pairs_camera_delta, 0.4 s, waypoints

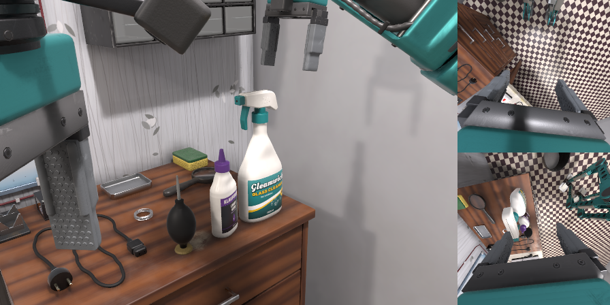R 105 -160 680, -10 96 25, 63 26 -73, 89. L -105 69 204, 4 93 36, -11 36 -93, 94. Camera 426, -4 -93 -36

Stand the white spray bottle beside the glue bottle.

R: position x=+3 y=+1 z=-4 rotation rx=-0.2 ry=+0.0 rz=-0.2 grip=+4 | L: position x=+0 y=+0 z=+0
